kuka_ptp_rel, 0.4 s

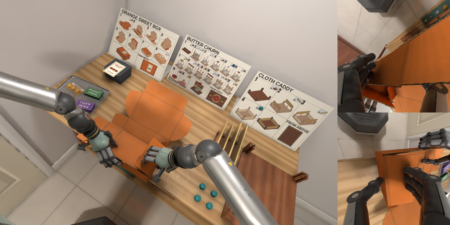R joints 70 36 -82 103 -66 -4 57, 491 -30 97, -1 45 -89, -6 89 45, 46, tips 0 -33 145, 23 30 146, 0 31 147, -23 34 147. L joints 77 59 -111 114 -33 -2 -2, 447 144 34, 12 -54 -83, 76 59 -27, 81, tips 0 50 144, 23 -49 147, 0 -49 147, -23 -55 146. Torso joints 765. Base. Camera 210 -106 828, 59 17 -79, 50 -85 19

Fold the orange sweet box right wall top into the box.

R: PTP_REL {A1 0.05, A2 -2.48, A3 -1.18, A4 -1.29, A5 -0.98, A6 -2.33, A7 3.74}
R: GRIP(47.4)
R: SET_index({index_x 0.0, index_y 2.1, index_z 0.4})
R: SET_ring({ring_x 0.0, ring_y -1.7, ring_z -0.3})
L: PTP_REL {A1 -0.07, A2 -0.06, A3 -0.02, A4 -0.14, A5 0.06, A6 0.06, A7 -0.06}
L: GRIP(82.8)
